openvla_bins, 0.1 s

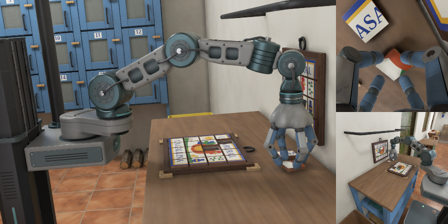R 338 128 1007, 7 97 22, 15 21 -97, 46, tips 0 -33 158, 33 0 157, 0 32 158, -33 0 158. Base. Camera 1224, -8 -97 -22

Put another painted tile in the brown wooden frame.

128 128 128 128 128 128 74 128 128 128 128 128 128 128 128 128 128 128 128 128 128 128
